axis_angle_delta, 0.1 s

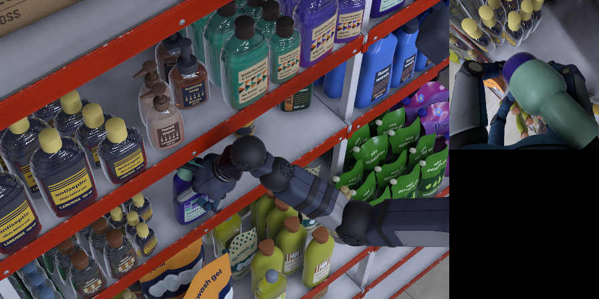R 553 332 1254, 46 27 -85, 14 -96 -24, 77, tips 0 -43 145, 36 4 146, -1 50 146, -29 3 144. Base. Camera -199 760 2628, 47 -33 -82, -61 -79 -4

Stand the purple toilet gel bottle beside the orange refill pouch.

position: 0.0 0.0 -0.1; rotation: 0.63 -0.76 0.14 0.1; gripper: 6.3; thumb: 0.0 0.5 -0.1; index: -0.9 0.2 -0.3; middle: 0.2 -1.2 -0.3; ring: 0.1 0.1 0.0
base: 0.0 0.0 0.0
